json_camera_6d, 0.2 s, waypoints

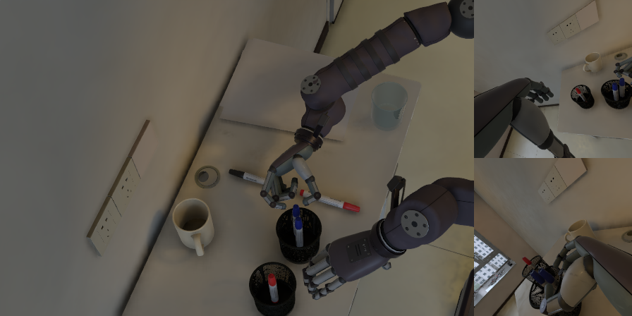R 125 110 1657, 16 96 -25, -99 17 2, 19, tips 15 17 122, 15 67 123, 7 35 80, -9 33 70, -22 31 62. L 203 203 1389, 10 50 86, 99 -16 -1, 114, tips 15 24 137, 21 -109 141, 4 -109 141, -13 -110 136, -28 -111 118. Camera 1616, -9 -50 -86
{"right": {"position": [0.125, 0.110, 1.657], "rotation": [-0.064, -0.239, -0.969, -0.986, 0.167, 0.024], "gripper": 0.019, "thumb": [0.015, 0.017, 0.122], "index": [0.015, 0.067, 0.123], "middle": [0.007, 0.035, 0.080], "ring": [-0.009, 0.033, 0.070], "little": [-0.022, 0.031, 0.062]}, "left": {"position": [0.203, 0.203, 1.389], "rotation": [-0.134, -0.852, 0.507, 0.986, -0.164, -0.015], "gripper": 0.114, "thumb": [0.015, 0.024, 0.137], "index": [0.021, -0.109, 0.141], "middle": [0.004, -0.109, 0.141], "ring": [-0.013, -0.110, 0.136], "little": [-0.028, -0.111, 0.118]}}

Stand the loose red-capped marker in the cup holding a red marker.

{"right": {"position": [0.133, 0.083, 1.649], "rotation": [-0.006, -0.179, -0.984, -0.983, 0.179, -0.027], "gripper": 0.020, "thumb": [0.015, 0.016, 0.122], "index": [0.015, 0.067, 0.123], "middle": [0.007, 0.035, 0.080], "ring": [-0.009, 0.033, 0.069], "little": [-0.022, 0.032, 0.062]}, "left": {"position": [0.203, 0.203, 1.390], "rotation": [-0.134, -0.852, 0.506, 0.987, -0.163, -0.013], "gripper": 0.114, "thumb": [0.015, 0.024, 0.137], "index": [0.021, -0.109, 0.141], "middle": [0.004, -0.109, 0.141], "ring": [-0.013, -0.110, 0.136], "little": [-0.028, -0.111, 0.118]}}
